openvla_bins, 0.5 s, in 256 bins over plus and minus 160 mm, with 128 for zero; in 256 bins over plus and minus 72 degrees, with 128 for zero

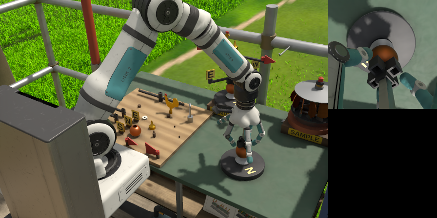R 278 110 1246, 8 82 57, 95 -24 22, 54, tips 0 -35 147, 112 -37 129, 21 28 147, -21 28 147, -110 -35 132. Base. Camera 901, -5 -84 -54

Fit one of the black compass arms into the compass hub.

124 75 94 128 128 128 87 128 128 128 128 128 128 128 128 128 128 128 128 129 128 129 128 128 128
